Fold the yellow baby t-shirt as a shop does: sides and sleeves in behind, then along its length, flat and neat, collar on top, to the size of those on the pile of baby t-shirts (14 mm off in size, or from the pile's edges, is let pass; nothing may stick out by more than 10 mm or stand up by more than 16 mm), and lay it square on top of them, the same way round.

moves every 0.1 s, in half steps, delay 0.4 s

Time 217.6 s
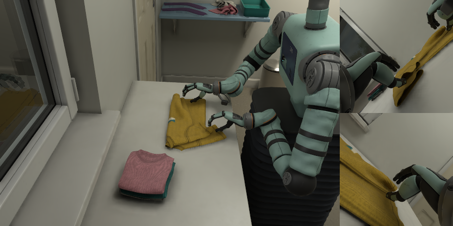C535 R521676530431572506428431506036t512515604i518563605m503564605e605661592 L543677478428569506569572495029t513481604i518440605m504440605e596666399

L484500501t501492498i500506499m500504500e482496501
L484498499t499507502i500496501m500499501e482494499
L484496499
L486496498
L486498498
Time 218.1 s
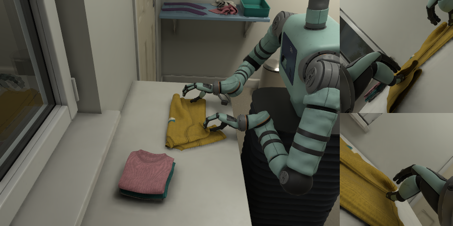C535 R521676530431572506428431506036t512515604i518563605m503564605e605661592 L538679478428569506569572495016t513473603i518446605m504444605e593665399

L487498498
L490496500
L494496499
hold
Lt501501499
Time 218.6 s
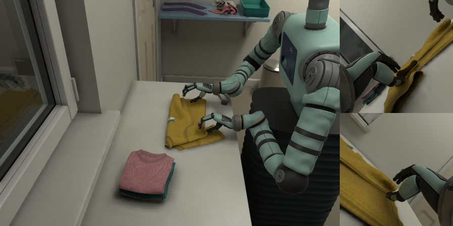C535 R521676530431572506428431506036t512515604i518563605m503564605e605661592 L533679478428569506569572495023t512478605i518443605m504443605e590664399

hold
Lt500498500i500502500m500502500
L500498500t500496500m500501500
L496498499t500491499i500504499m500502499
L496498499t500497500i500504500m500504500
L498500498t500499500i500501500m500502500
Lt500494498i500505499m500503499
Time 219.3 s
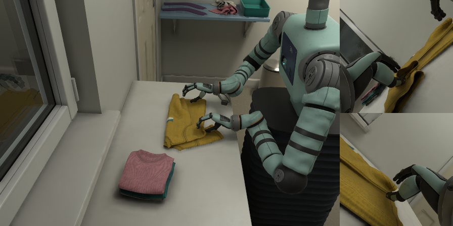C535 R521676530431572506428431506036t512515604i518563605m503564605e605661592 L532679478428570506569572494022t513478604i518443605m504444605e590664399

Lt500501500i500499500m499500500
Lt500497499i500503499m500502499
Lt500503502i500499501m500501501
L500498500t500499501i500502501m500504501
Lt500499501i500502501
